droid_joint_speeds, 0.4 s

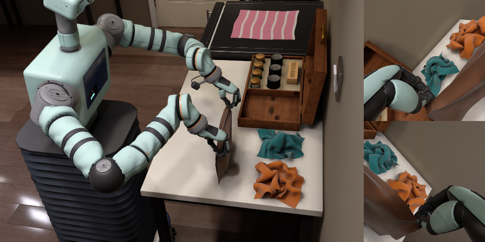R joints 69 56 -54 113 79 -100 97, 537 -158 152, 0 0 -100, 100 1 0, 0, tips 12 41 102, 19 45 105, 3 46 105. L joints 66 35 -45 107 77 -121 105, 535 75 152, 0 0 -100, -100 0 0, 0, tips 12 -44 100, 18 -41 103, 3 -47 104. Torso joints 240. Base. Camera 753 -1133 1087, -24 74 -62, 97 23 -10

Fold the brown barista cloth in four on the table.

[-0.15, 0.02, -0.05, 0.17, -0.16, 0.02, 0.12, 1.00, 0.000, 0.000, 0.000, 0.000, 0.000, 0.000, 0.000, 0.000, 0.000, -0.15, 0.01, -0.08, 0.17, -0.12, 0.01, 0.10, 1.00, 0.000, 0.000, 0.000, 0.000, 0.000, 0.000, 0.000, 0.000, 0.000, 0.000, 0.000, 0.000, 0.000]
